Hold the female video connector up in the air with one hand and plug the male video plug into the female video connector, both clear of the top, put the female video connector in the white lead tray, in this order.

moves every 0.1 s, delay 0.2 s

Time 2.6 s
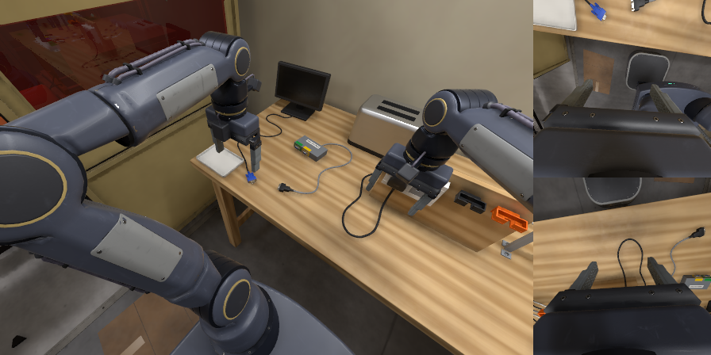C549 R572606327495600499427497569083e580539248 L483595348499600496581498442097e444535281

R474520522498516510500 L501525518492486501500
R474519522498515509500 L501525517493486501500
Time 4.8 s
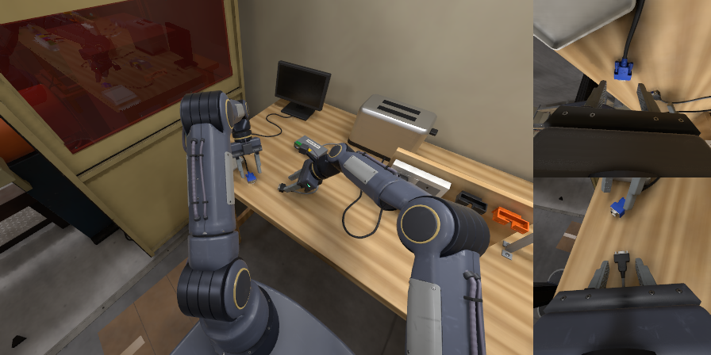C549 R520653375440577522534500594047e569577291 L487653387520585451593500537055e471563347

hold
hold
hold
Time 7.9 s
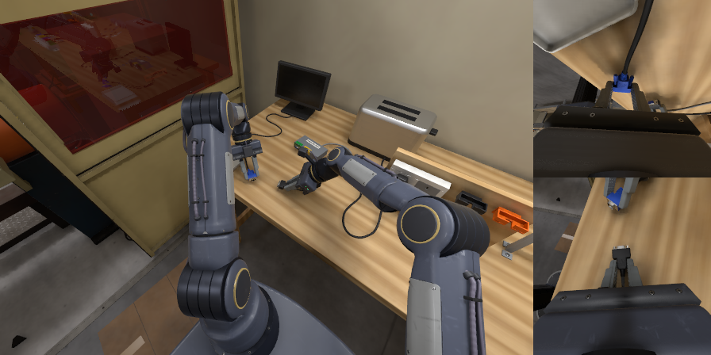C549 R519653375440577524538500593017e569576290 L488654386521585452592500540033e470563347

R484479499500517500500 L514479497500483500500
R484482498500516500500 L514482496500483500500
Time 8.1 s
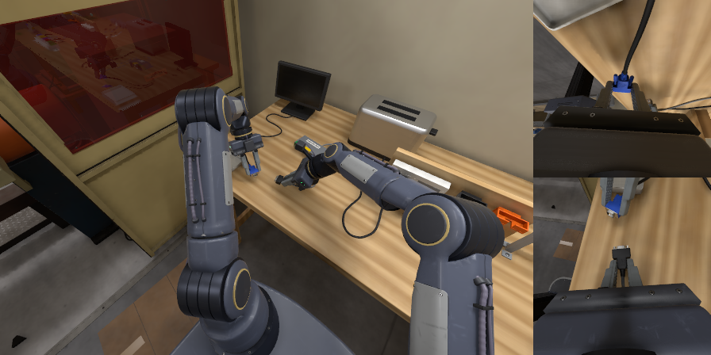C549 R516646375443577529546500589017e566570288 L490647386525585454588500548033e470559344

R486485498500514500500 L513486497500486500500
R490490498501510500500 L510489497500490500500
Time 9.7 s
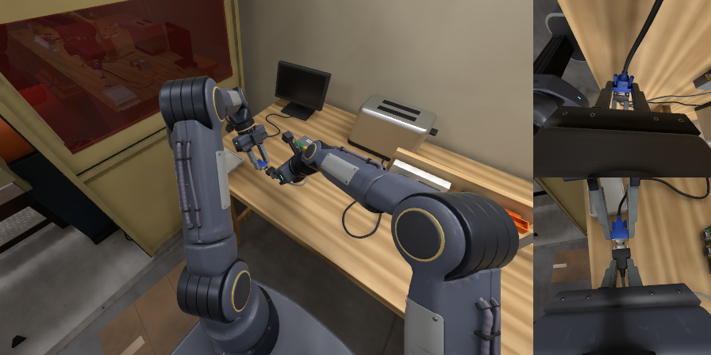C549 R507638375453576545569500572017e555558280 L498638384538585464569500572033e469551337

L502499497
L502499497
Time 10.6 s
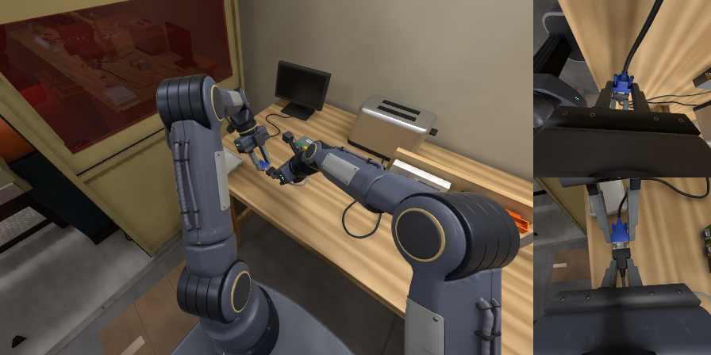C549 R508638375454577544569500572017e555558280 L499638383538586465568499573033e469550335

L506499492
R498498500501501500500 L508498491
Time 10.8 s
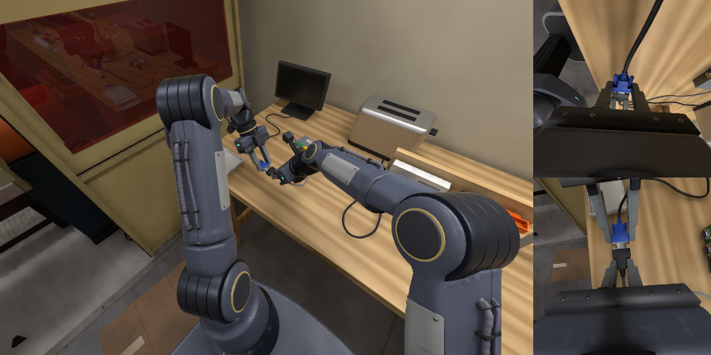C549 R508638374454577544569500572017e555558280 L499638383538586465568499573033e469549335

L510498490
L510498489
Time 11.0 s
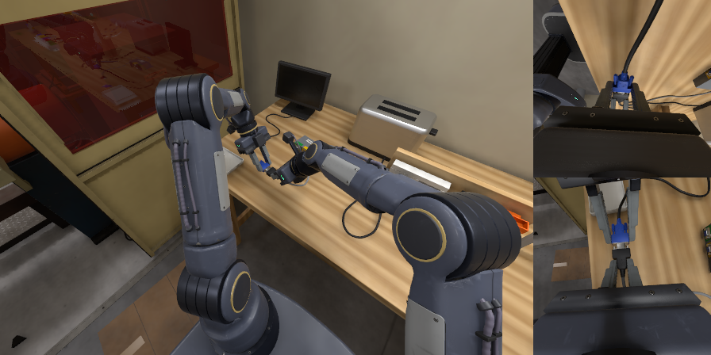C549 R508638374454577544569500572017e555558280 L500638382538586466568499573033e469549334

L510499488
L510499489
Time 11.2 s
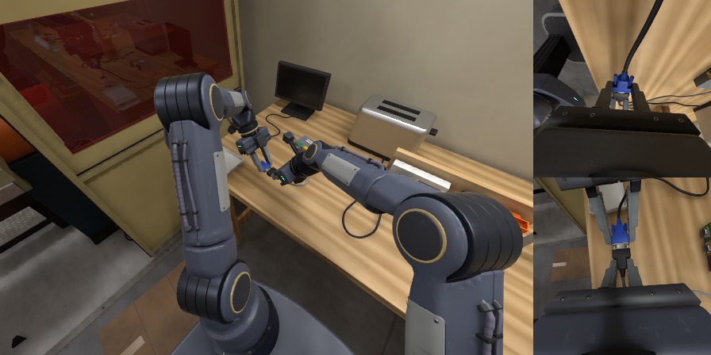C549 R509638374455577544570500572017e554557280 L501638382537587467568499574033e469548334

hold
hold
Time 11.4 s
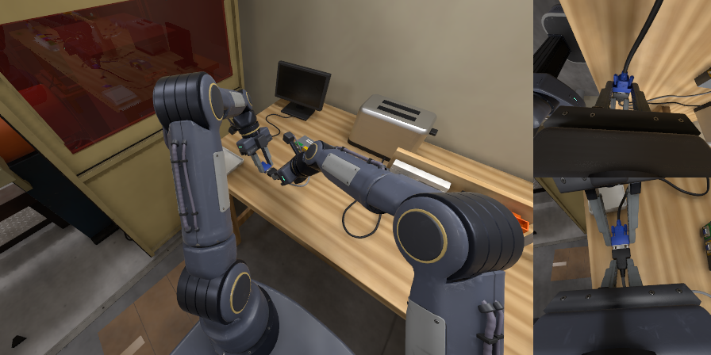C549 R509638374455578544569500572017e554557280 L501638381537587467568499574033e469548333

L504498495
L499498499
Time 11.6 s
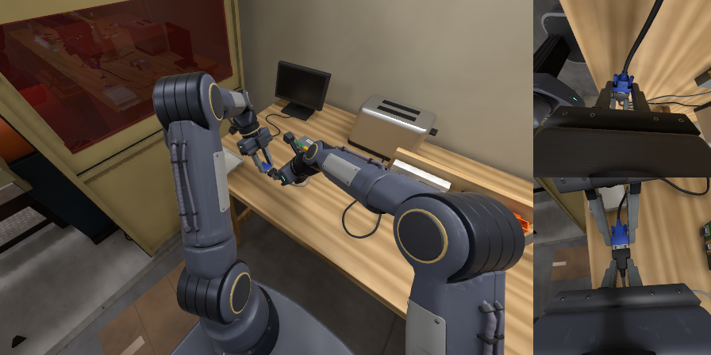C549 R509638373455578544570500572017e555557280 L501638381537587467568499574033e469548333

L496499502
R496499502501500501500 L496500503
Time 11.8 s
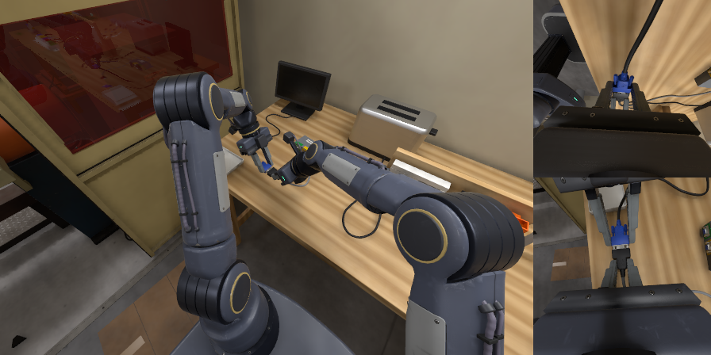C549 R509637374455577544570500572017e554557280 L501638382537587467568499573033e469548333

L497499502
hold
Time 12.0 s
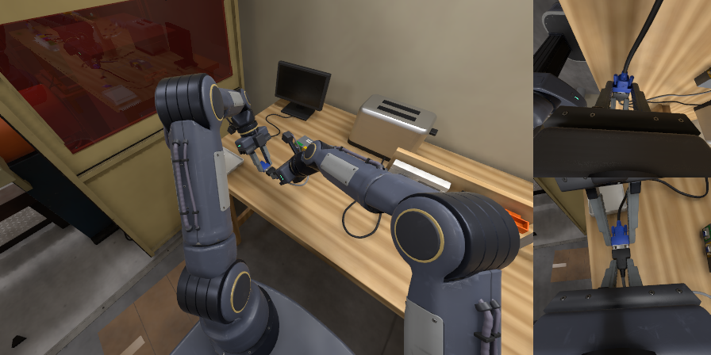C549 R508638375454577545570500572017e554558280 L500638382538586465568499573033e469549334

hold
hold
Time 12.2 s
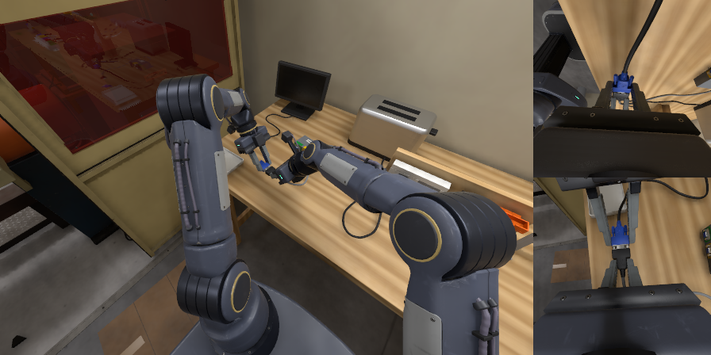C549 R507638375454577545570500572017e554558280 L500638383538585464568500573033e469549335

R501499498500500500530
hold
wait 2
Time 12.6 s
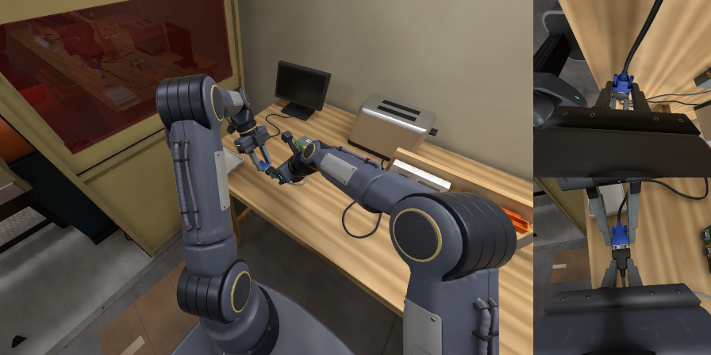C549 R507638375454577545570500572017e554558280 L499638383538585465568500573033e469549335

R501499498
hold
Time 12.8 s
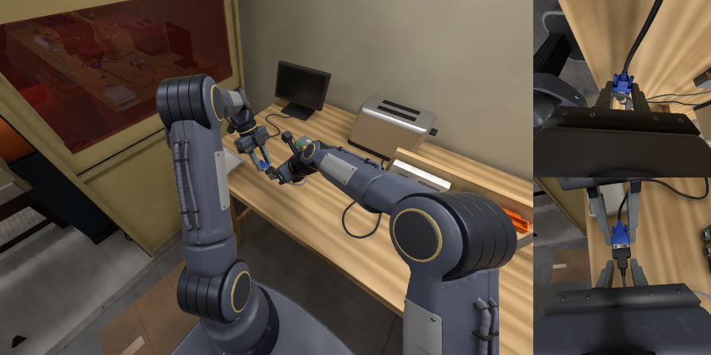C549 R507637375454577545570500572037e554558280 L499638383538585465568499573033e469549335

R502494497 L495500503
R505485494 L486502512500499500500
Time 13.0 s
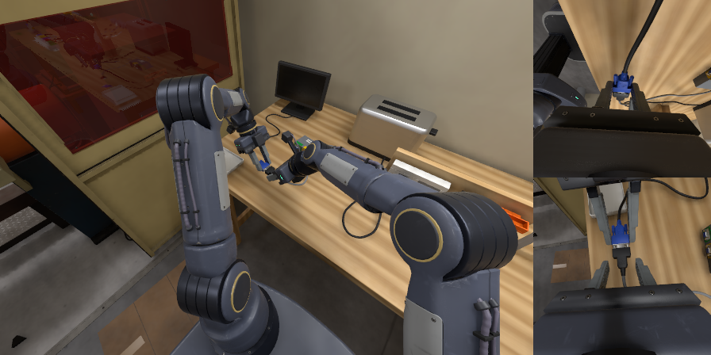C549 R507637375454577545570500572047e554558280 L499638383538586465568499573033e469549335

R508477491 L475505521500498500500
R509474489 L468506528501497501500
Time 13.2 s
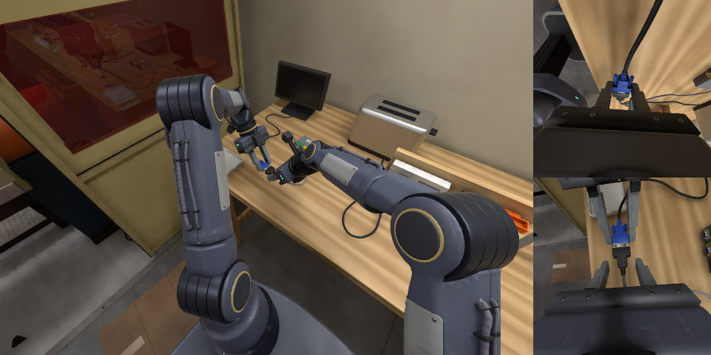C549 R508637375454577545570500572047e554558280 L499638384538586465568499573033e469550335

R510473489 L463507533502497502500
R510472489 L462508535502496502500
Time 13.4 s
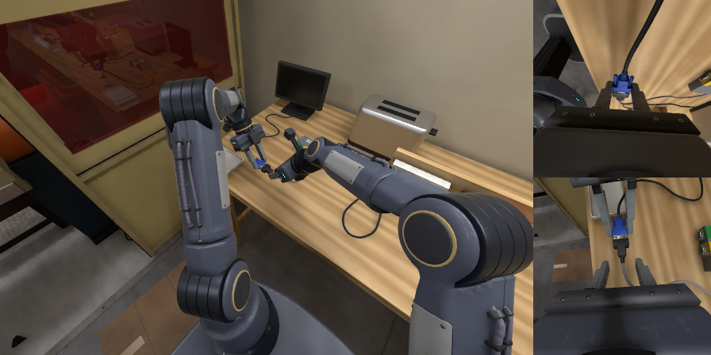C549 R509633373454577545570500572047e555555278 L494639388539585465567500574033e468553338

R509475490 L462509535502496501500
R507479492 L461511535501496501500
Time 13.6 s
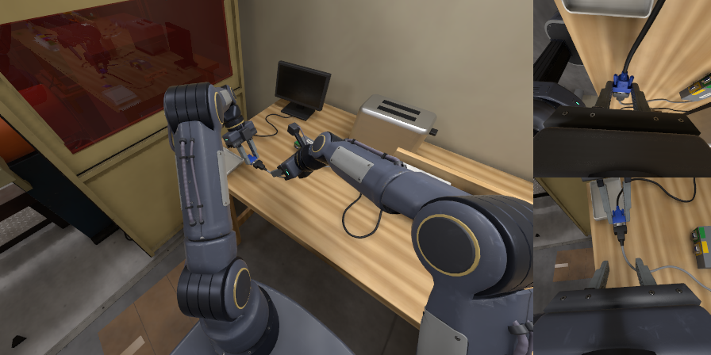C549 R511627371454577545570500571047e556552274 L486641395538586467566500576033e467557343

R505487494e506496495 L462513534501497502500
R502493496 L464516533502497502500
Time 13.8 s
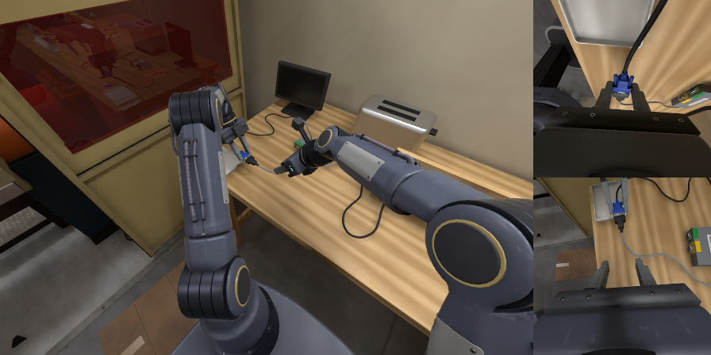C549 R513622369454577545570500572047e557549271 L479643402539587469563500577033e465564347

L470515528502497501500
R500499498 L477512520
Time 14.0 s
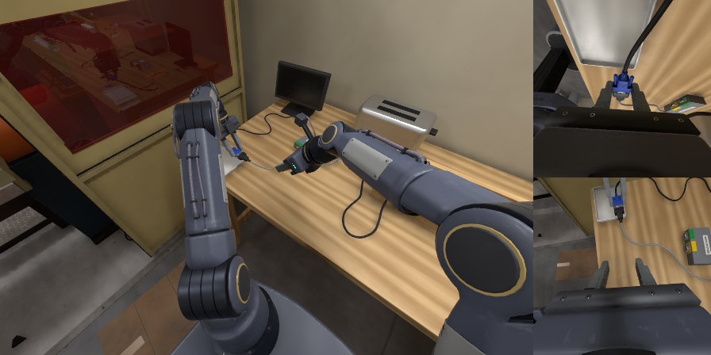C549 R514619368454577545570500571047e558548269 L471645410538587470562500579033e462573353

L485508512501499501500
L492504505501499501500
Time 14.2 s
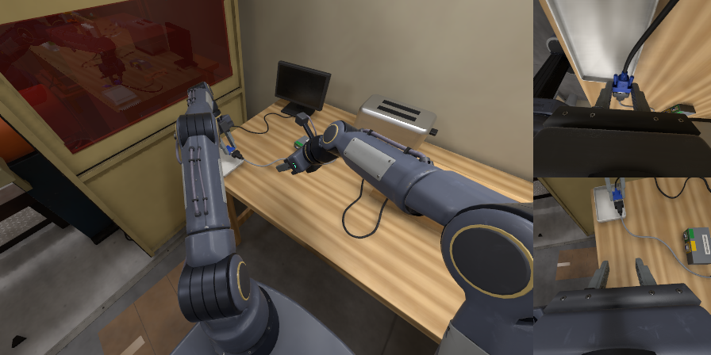C549 R514618368454577545570500572047e559547269 L464649416538588472560500580033e459583357

L497501501
hold
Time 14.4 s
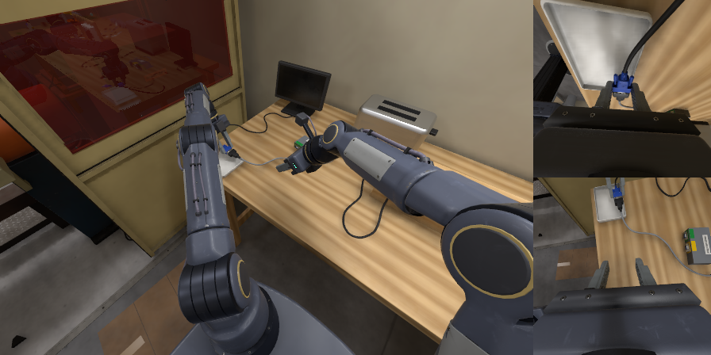C549 R514619368454577545570500572047e559547269 L461651419538588472559500581033e457592359

L500499499
hold
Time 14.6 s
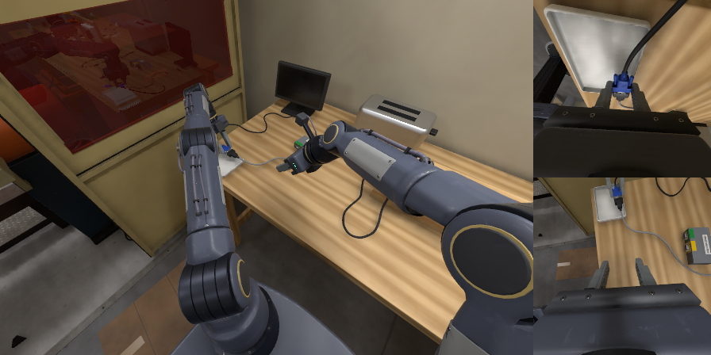C549 R514618368454577545570500572047e559547269 L460652420538589473559499581033e457594360

hold
hold
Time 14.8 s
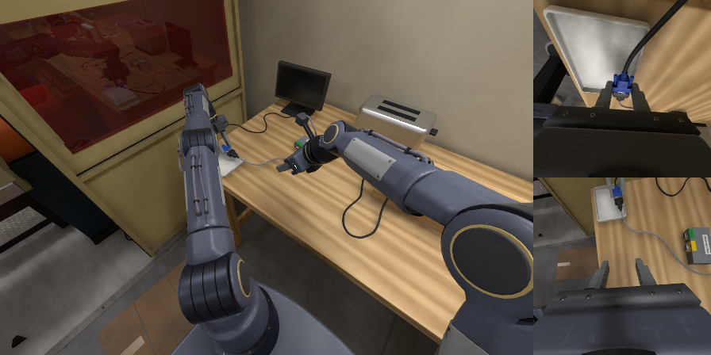C549 R514618368454577545570500572047e559547269 L460652420538589473559499581033e457595360

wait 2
L500498497
hold
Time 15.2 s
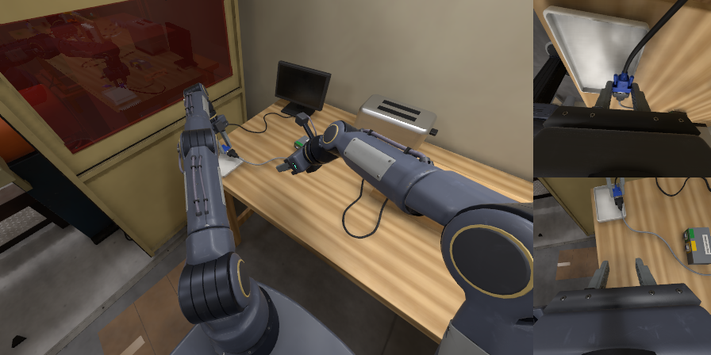C549 R514619368454577545570500572047e559547269 L460652420538589473559499581033e457595360

hold
hold
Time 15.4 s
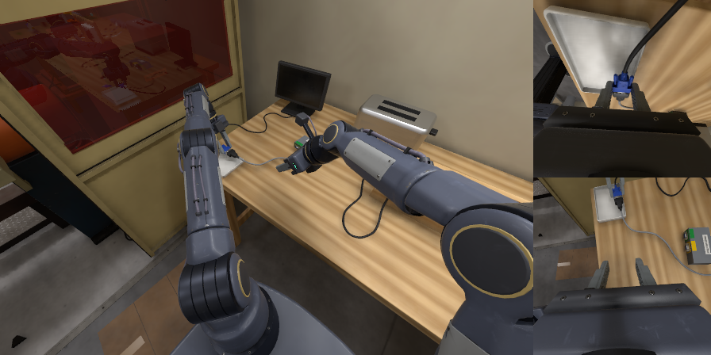C549 R514619368454577545570500572047e559547269 L460652420538589473559499581033e457595360

L500503496
L500508495
L500509495
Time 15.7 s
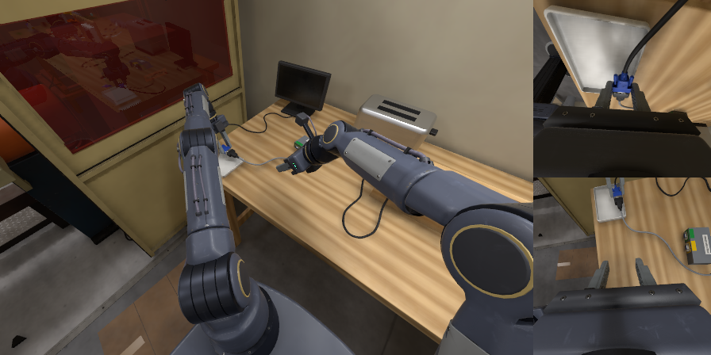C549 R514619368454577545570500572047e559547269 L460652420538589473559499581033e457594360

L500506497
L500503497
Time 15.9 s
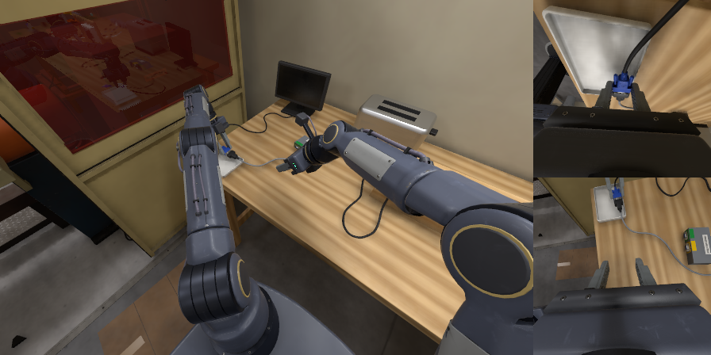C549 R514619368454577545570500572047e559547269 L459654419538588473559499581033e457593359

hold
L500499498
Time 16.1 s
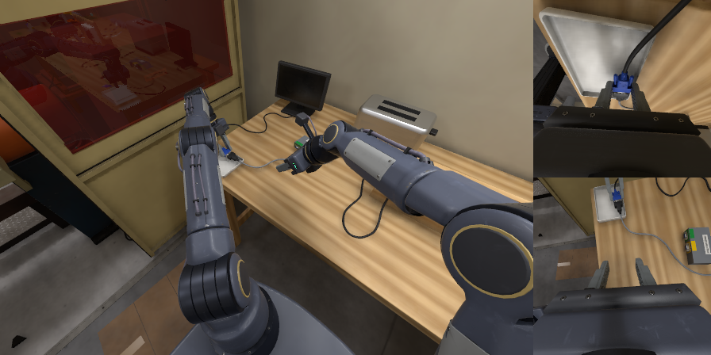C549 R514619368454577545570500572047e559547269 L459655419538589473559499581033e457592359

hold
L500499498500500500523
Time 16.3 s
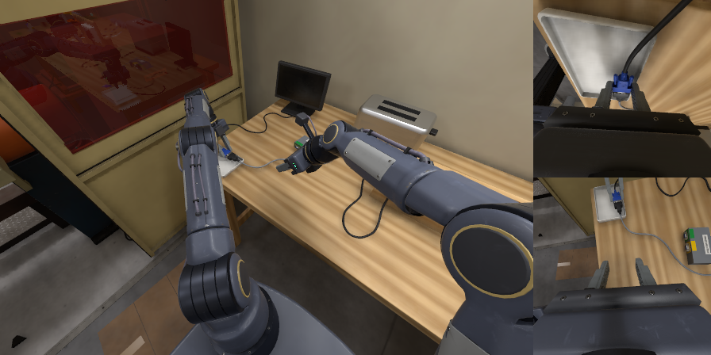C549 R514619368454577545570500572047e559547269 L459656419538589473559499581033e457592359

hold
hold
hold
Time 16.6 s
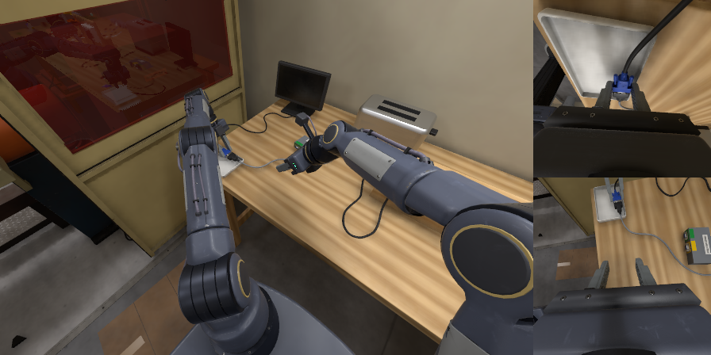C549 R514619368454577545570500572047e559547269 L459656419538588473559499581033e457593359

hold
hold
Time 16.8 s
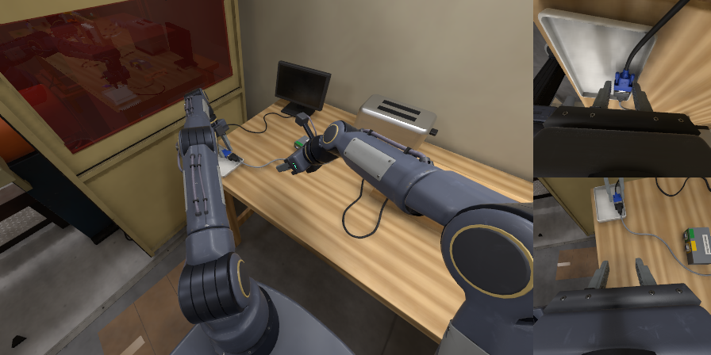C549 R514619368454577545570500572047e559547269 L459656419538588473559499581045e457593359

L501498498
L501492498
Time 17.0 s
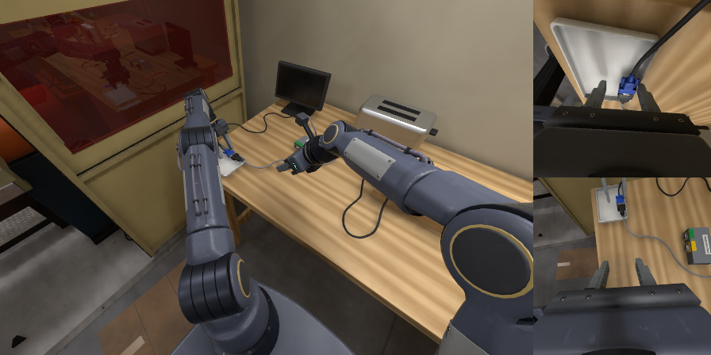C549 R514619368454577545570500572047e559547269 L459656419538588473559499581056e457593359

L501485498
L501476494
